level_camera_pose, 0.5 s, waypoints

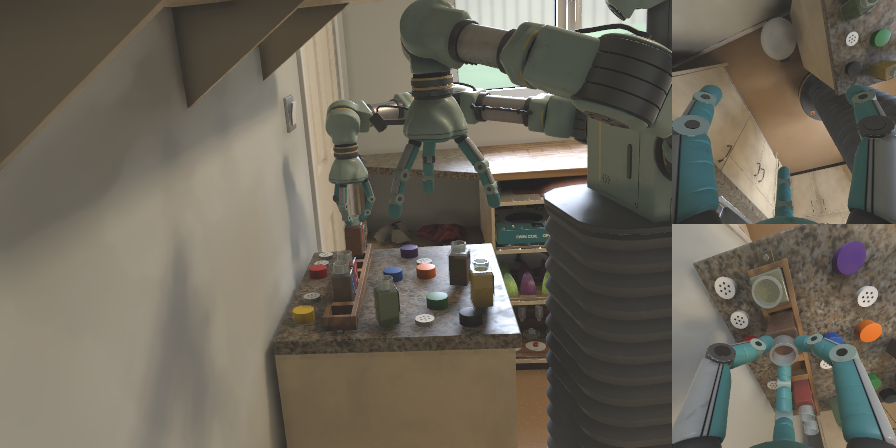R -2 435 1533, 0 100 -1, 61 -1 -79, 26, tips 0 -21 146, 18 11 146, -18 11 146. L 130 251 946, 0 100 0, -5 0 100, 142, tips 0 82 147, 71 -41 147, -71 -41 147. Base. Camera 568, -3 28 96, 100 10 0
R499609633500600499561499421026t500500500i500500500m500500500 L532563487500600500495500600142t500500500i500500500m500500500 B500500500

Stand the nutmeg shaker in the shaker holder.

R499609634500600500561500421013t500511495i484491492m516492492 L532563486500600500495500600142
